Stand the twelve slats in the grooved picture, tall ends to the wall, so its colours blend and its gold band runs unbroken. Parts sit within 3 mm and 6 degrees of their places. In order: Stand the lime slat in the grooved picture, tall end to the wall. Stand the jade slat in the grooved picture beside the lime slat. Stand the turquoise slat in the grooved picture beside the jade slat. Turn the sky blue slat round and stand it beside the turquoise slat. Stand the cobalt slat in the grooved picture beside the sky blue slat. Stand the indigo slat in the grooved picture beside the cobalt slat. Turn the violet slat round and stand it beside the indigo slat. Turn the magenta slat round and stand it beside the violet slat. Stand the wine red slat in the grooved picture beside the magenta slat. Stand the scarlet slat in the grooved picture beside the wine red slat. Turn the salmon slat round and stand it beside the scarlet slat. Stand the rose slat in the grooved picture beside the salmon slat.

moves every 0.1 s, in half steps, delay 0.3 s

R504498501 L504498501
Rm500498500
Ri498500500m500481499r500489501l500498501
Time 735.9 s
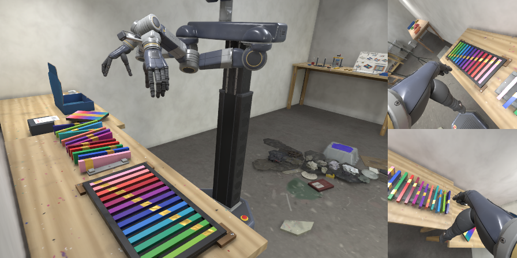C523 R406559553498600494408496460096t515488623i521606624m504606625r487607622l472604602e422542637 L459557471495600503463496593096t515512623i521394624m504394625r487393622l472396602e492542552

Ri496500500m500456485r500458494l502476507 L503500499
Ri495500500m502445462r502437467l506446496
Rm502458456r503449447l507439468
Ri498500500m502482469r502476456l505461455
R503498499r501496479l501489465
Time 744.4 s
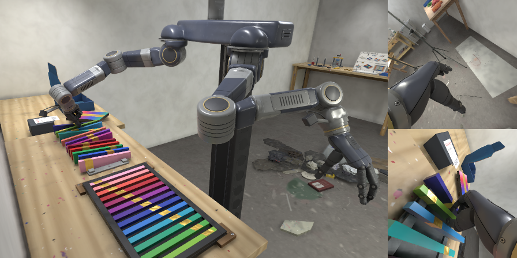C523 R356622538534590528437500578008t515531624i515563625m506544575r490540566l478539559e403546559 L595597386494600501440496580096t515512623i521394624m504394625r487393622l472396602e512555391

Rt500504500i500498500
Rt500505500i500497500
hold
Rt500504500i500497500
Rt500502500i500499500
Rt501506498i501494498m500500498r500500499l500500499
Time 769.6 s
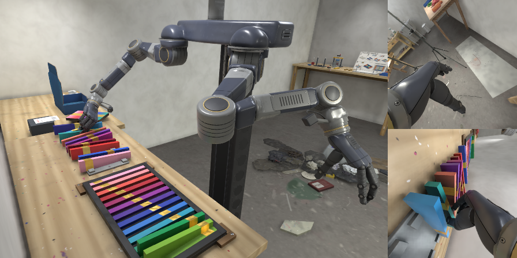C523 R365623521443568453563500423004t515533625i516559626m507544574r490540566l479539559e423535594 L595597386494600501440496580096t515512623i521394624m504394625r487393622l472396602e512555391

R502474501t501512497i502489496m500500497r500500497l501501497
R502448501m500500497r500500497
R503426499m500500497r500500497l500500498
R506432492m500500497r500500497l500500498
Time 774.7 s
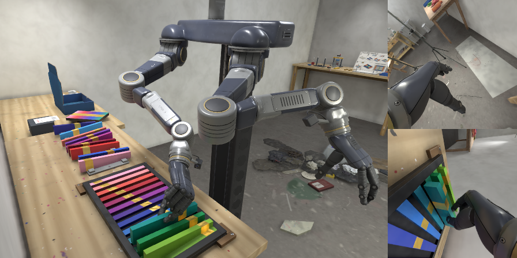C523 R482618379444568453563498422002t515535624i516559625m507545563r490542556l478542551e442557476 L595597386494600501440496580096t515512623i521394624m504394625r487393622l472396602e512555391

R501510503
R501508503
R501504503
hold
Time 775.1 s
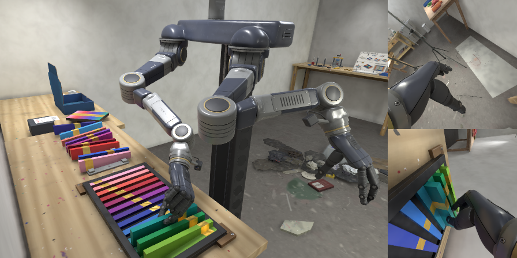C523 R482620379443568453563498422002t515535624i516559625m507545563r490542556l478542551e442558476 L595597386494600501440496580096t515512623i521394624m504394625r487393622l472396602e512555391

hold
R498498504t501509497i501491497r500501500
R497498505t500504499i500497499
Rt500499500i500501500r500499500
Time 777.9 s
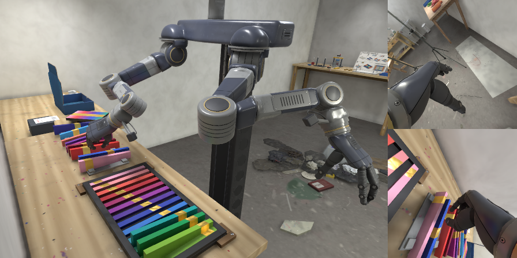C523 R405611466479583551407500463008t515530625i516563626m506544574r490540566l478540559e407562523 L595597386494600501440496580096t515512623i521394624m504394625r487393622l472396602e512555391

R415498627491568500500e484450588
R419498629493568501500e485424578
R421498630494568504500e491412567
R425498626493566505500e501434561
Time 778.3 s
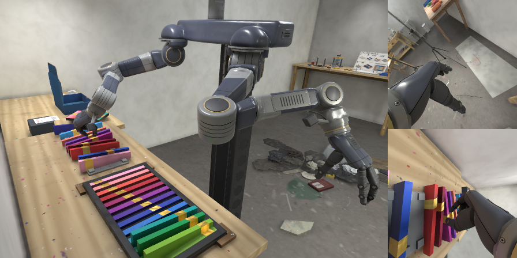C523 R389611490504586550400499509008t515530625i516563626m506544574r490540566l478540559e403556539 L595597386494600501440496580096t515512623i521394624m504394625r487393622l472396602e512555391

R432498616493560505500e509474554
R448512590496544504500e511506539
R467524562498530504500e507518517
R485526530499516502500
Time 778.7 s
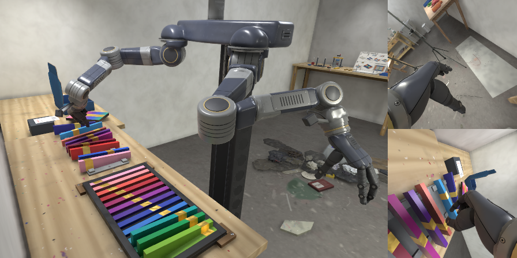C523 R372611518526589537418500558008t515530625i516563626m506544574r490540566l478540559e401540555 L595597386494600501440496580096t515512623i521394624m504394625r487393622l472396602e512555391

R495518509
R500508500
R503502499
hold
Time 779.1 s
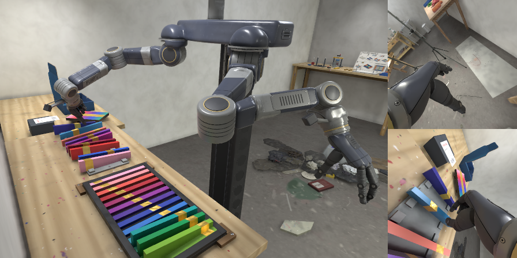C523 R364615532533591527436500577008t515530625i516563626m506544574r490540566l478540559e403542561 L595597386494600501440496580096t515512623i521394624m504394625r487393622l472396602e512555391

hold
R502500501
hold
R503500499
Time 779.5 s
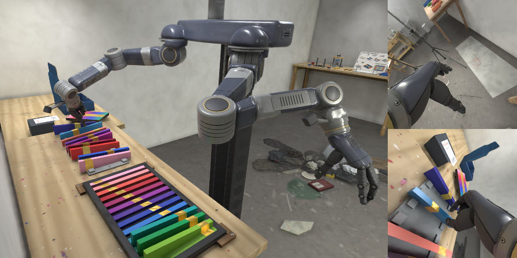C523 R363616532532591527436500577008t515530625i516563626m506544574r490540566l478540559e403543561 L595597386494600501440496580096t515512623i521394624m504394625r487393622l472396602e512555391

R504502497
hold
hold
hold
R503506499
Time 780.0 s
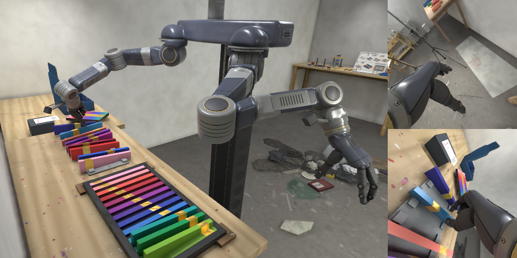C523 R364617532532591527436500577008t515530625i516563626m506544574r490540566l478540559e403543561 L595597386494600501440496580096t515512623i521394624m504394625r487393622l472396602e512555391

R501514498
R501520498
R500522500
R502518501
R502508501
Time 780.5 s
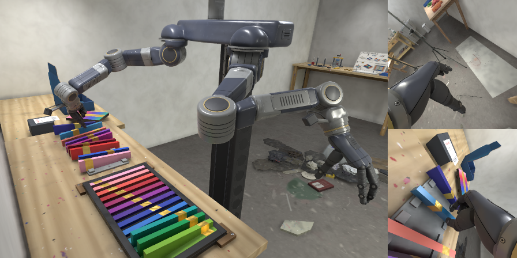C523 R364620531532591527436500577008t515530625i516563626m506544574r490540566l478540559e403545560 L595597386494600501440496580096t515512623i521394624m504394625r487393622l472396602e512555391

R502502501500500500500
hold
hold
Rt500505500i500495500
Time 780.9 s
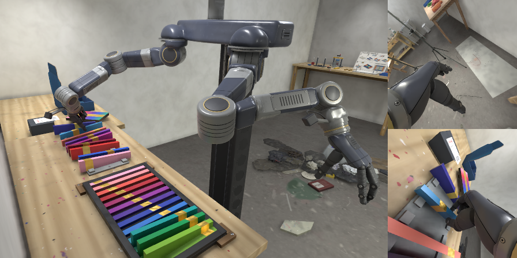C523 R364622531532591527436500577008t515530625i516563626m506544574r490540566l478540559e403547559 L595597386494600501440496580096t515512623i521394624m504394625r487393622l472396602e512555391

Ri500494500
Rt500505500i501494500
Rt500501499i500497499
Rt500506498i501493498r500500499
Rt501510497i502490496m500500497r500500497l501500498
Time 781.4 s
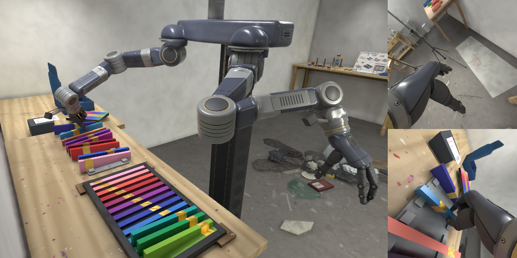C523 R364623531532591527436500577004t515533625i515560626m506544574r490540566l478540559e403547559 L595597386494600501440496580096t515512623i521394624m504394625r487393622l472396602e512555391

R502496501t501513496i502488496
R502488501m500500497r500500497l501500497
R502474501m500500497r500500497
R501446503i502488496m500500497l500500498e496468507
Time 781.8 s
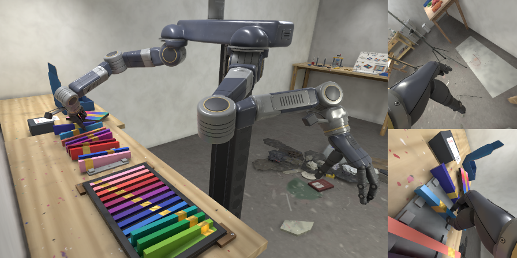C523 R364622531532591527436500577002t515534624i516558626m506544572r490540564l479540558e403547559 L595597386494600501440496580096t515512623i521394624m504394625r487393622l472396602e512555391

R502426501m500500497r500500497l500500498e495456506
R508432493500496500500e497462505
R514452480500490500500m500500497r500501497l500501498e495460493
R528474454500474500500e491460478
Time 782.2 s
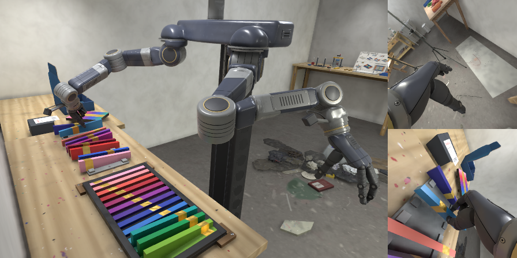C523 R363616531532591527436500577002t515535624i516559626m507544569r490540562l479540556e403543560 L595597386494600501440496580096t515512623i521394624m504394625r487393622l472396602e512555391

R548492423501458498500m500500497r500501497l500501498e489478463
R565498398501444498500e488490453
R575500383498436499500m500501497r500501498l500501498e488496440
R579498376498432499500e490498427
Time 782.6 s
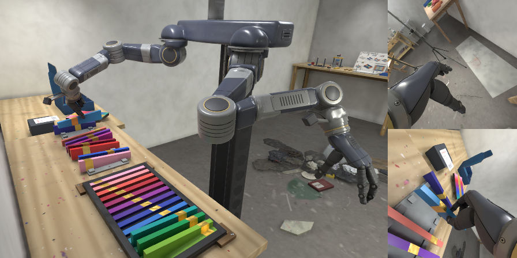C523 R368605524528591532425500566002t515535624i516559626m507544566r490541558l479541553e401533557 L595597386494600501440496580096t515512623i521394624m504394625r487393622l472396602e512555391

R580498377500432500500e492500419
R583500381500432500500r499502499e498498411
R584500383498430499500e503498414
R584498383498430499500e508500414
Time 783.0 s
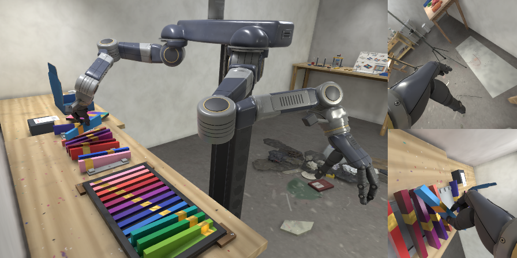C523 R383605498510590541403500522002t515535624i516559626m507545563r490542556l478542551e399532542 L595597386494600501440496580096t515512623i521394624m504394625r487393622l472396602e512555391

R585498386498432499500e515500413
R587500390498432499500e518494420
R589500390498430499500e522504426
R591498391498430499500
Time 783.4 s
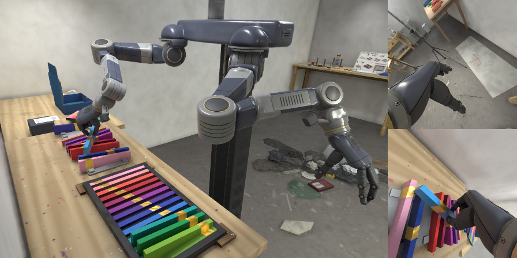C523 R401605471487590541405500469002t515535624i516559626m507545563r490543556l478542551e401532522 L595597386494600501440496580096t515512623i521394624m504394625r487393622l472396602e512554391

R589498395498432499500
R590498398498430499500e530500441
R592500399498430499500e531496444
R594498399498432499500e534498446
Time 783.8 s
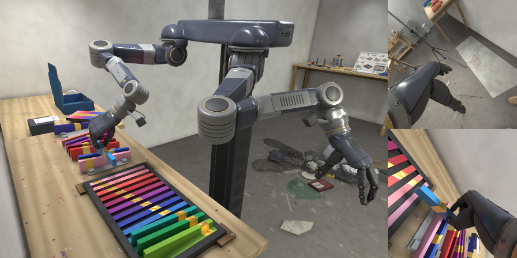C523 R418605448470591530429500429002t515535624i516559626m507545563r490543556l478542551e405532509 L595597386494600501440496580096t515512623i521394624m504394625r487393622l472396602e512555391

R594498399498432499500e532502451
R593498401498430499500e533502456
R594498402498430499500e535502457
R594496404496430498500e540504455
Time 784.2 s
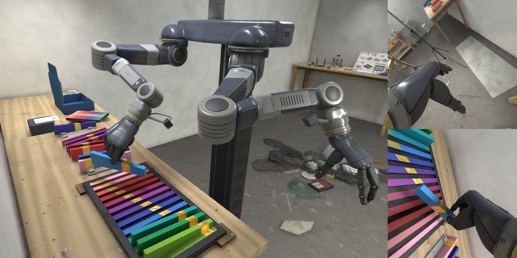C523 R439605424459590511475501403002t515535624i516559626m507545563r490543556l478542551e412532496 L595597386494600501440496580096t515512623i521394624m504394625r487393622l472396602e512555391

R591498405497432496500e545506456
R580508417499440497500e549516456
R564520431498452499500e549524462
R540538457496470498500t502511497e534532477
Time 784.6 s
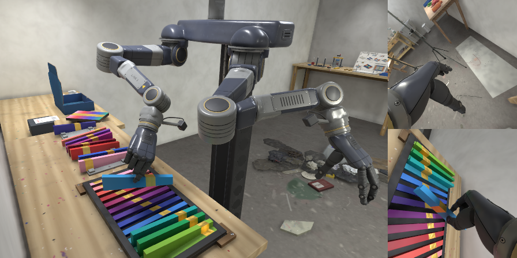C523 R463606399460591486535501406002t515535624i516559626m507545563r490543556l478542551e424533483 L595597386494600501440496580096t515512623i521394624m504394625r487393622l472396602e512555391

R517550480496484498500e522538488
R503542495e511532496
R496522500e505516498
R496510503
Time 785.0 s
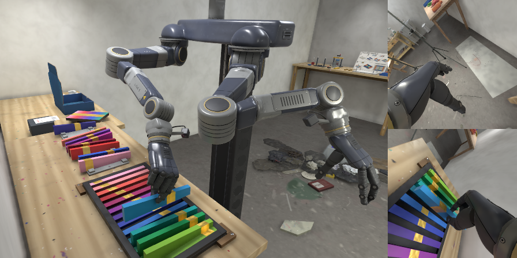C523 R476610386466591475561501421002t515535624i516559626m507545563r490543556l478542551e432536477 L595597386494600501440496580096t515512623i521394624m504394625r487393622l472396602e512555391

hold
R499500502
R499500502
hold
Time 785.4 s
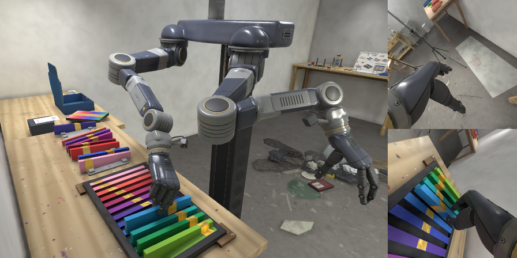C523 R476617384467591473563500423002t516535624i516559626m507545563r490543556l478542551e433541476 L595597386494600501440496580096t515512623i521394624m504394625r487393622l472396602e512555391

R500498504
hold
hold
hold
hold
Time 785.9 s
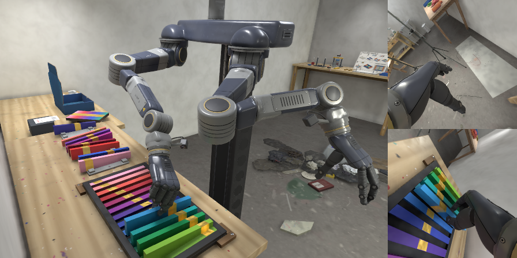C523 R476617384467591473563500422002t516535624i516559626m507545563r490543556l478542551e433541476 L595597386494600501440496580096t515512623i521394624m504394625r487393622l472396602e512555391

R500498504
R499496506
hold
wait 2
R501500503500498500500
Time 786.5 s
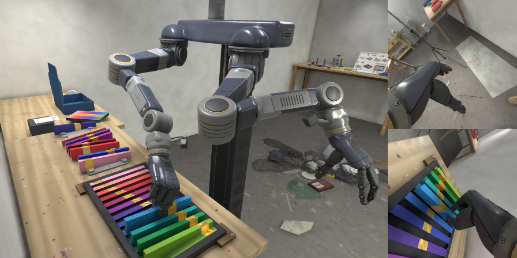C523 R476617385467591473563500422002t516535624i516559626m507545563r490543556l478542551e433541477 L595597386494600501440496580096t515512623i521394624m504394625r487393622l472396602e512555391

R501502503500496500500
R501504503
R501504503
R501504503
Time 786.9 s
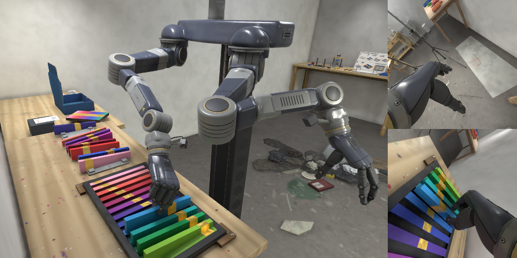C523 R476617385468591473564500423002t516535624i516559626m507545563r490543556l478542551e433541477 L595597386494600501440496580096t515512623i521394624m504394625r487393622l472396602e512555391

R501506503
R500510504
R500510504
R501508503
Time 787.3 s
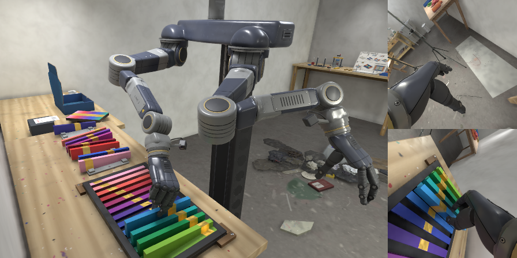C523 R476619384468591473564500423002t516535624i516559626m507545563r490543556l478542551e433542477 L595597386494600501440496580096t515512623i521394624m504394625r487393622l472396602e512555391

R503504504
hold
R500498504
hold
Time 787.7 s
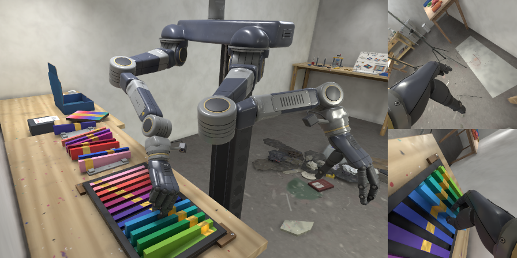C523 R476621385468591473564500423002t516535624i516559626m507545563r490543556l478542551e434544477 L595597386494600501440496580096t515512623i521394624m504394625r487393622l472396602e512555391

Rt501509497i501491497
Rt500503499i500497499
R500498504t500499500i500501500
R497498505t500498500i500502500
R497496505t500497500i500503500
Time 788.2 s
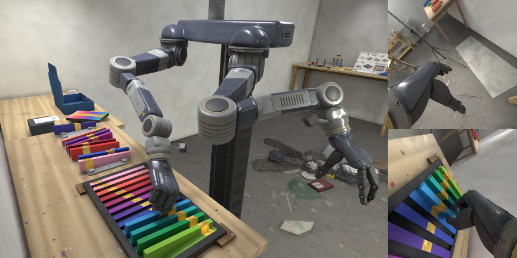C523 R476621385468591473564500423003t516534624i516559626m507545563r490543556l478542551e433544477 L595597386494600501440496580096t515512623i521394624m504394625r487393622l472396602e512555391

R500486504t500497500i500503500
R500474504t500498500
R498458504
R495448509m500499503r500498502l500499502e486466506
